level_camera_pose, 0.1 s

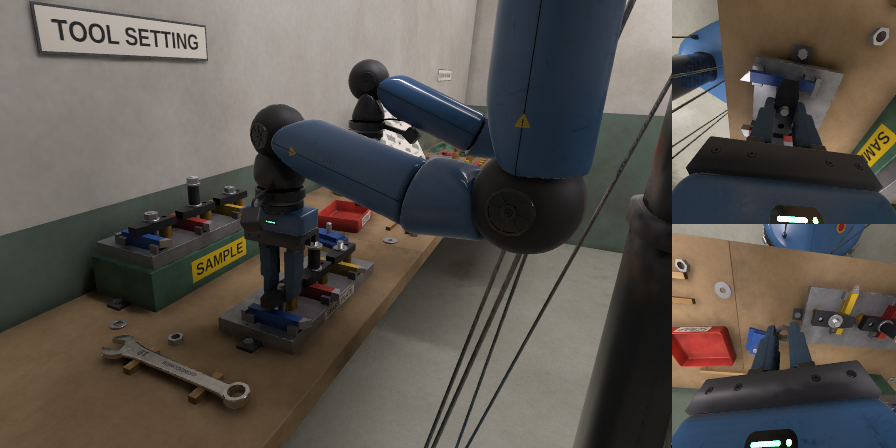R 60 241 847, 0 100 0, -17 0 -99, 18. L -72 304 585, 0 100 0, -89 0 45, 27. Base. Camera 375, 1 33 94, 100 -3 0
R515560462500600500483500401018 L482576396500600500411500545027 B500500500

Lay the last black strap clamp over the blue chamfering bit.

R515560462500600500483500401010 L482577397500600500410500545019
